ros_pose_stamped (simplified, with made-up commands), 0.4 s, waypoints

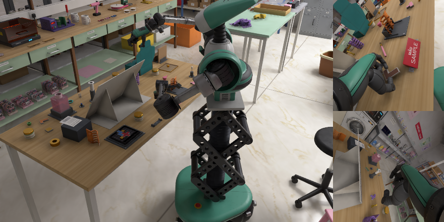R 498 -283 340, 32 -4 -95, 84 47 27, 24, tips 16 20 106, 17 74 108, 6 43 74, -10 40 66, -22 39 60. L 322 -166 10, -1 0 -100, -19 98 0, 17, tips 18 -24 107, 17 -68 108, 6 -44 64, -10 -41 57, -22 -41 52. Base. Camera 186 1487 1004, 6 -84 -53, -100 -7 0
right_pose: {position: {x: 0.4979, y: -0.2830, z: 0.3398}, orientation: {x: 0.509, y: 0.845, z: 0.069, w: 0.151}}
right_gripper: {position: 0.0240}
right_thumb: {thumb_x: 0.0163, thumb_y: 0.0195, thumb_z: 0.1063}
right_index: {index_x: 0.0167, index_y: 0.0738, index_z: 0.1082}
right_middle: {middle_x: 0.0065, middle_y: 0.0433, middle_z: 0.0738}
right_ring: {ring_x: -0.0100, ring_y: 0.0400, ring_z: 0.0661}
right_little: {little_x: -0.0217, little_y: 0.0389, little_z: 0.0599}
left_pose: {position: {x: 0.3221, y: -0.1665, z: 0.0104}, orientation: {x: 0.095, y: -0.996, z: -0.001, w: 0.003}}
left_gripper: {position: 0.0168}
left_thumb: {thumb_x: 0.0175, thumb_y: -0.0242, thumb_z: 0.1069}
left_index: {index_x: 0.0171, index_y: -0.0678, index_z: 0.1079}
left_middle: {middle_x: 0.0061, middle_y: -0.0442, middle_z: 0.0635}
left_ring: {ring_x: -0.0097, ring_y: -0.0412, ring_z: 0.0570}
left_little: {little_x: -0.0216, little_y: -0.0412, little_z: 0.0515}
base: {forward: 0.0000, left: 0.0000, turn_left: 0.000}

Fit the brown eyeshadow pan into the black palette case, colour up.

right_pose: {position: {x: 0.4978, y: -0.2828, z: 0.3400}, orientation: {x: 0.509, y: 0.844, z: 0.069, w: 0.151}}
right_gripper: {position: 0.0245}
right_thumb: {thumb_x: 0.0165, thumb_y: 0.0191, thumb_z: 0.1063}
right_middle: {middle_x: 0.0065, middle_y: 0.0433, middle_z: 0.0740}
right_little: {little_x: -0.0215, little_y: 0.0389, little_z: 0.0600}
left_pose: {position: {x: 0.3473, y: -0.1167, z: 0.0779}, orientation: {x: 0.151, y: -0.986, z: 0.062, w: -0.042}}
left_gripper: {position: 0.0020}
left_thumb: {thumb_x: 0.0177, thumb_y: -0.0318, thumb_z: 0.1040}
left_index: {index_x: 0.0192, index_y: -0.0589, index_z: 0.1044}
left_middle: {middle_x: 0.0061, middle_y: -0.0449, middle_z: 0.0631}
left_ring: {ring_x: -0.0105, ring_y: -0.0419, ring_z: 0.0567}
left_little: {little_x: -0.0216, little_y: -0.0422, little_z: 0.0504}
base: {forward: -0.0001, left: 0.0000, turn_left: 0.000}
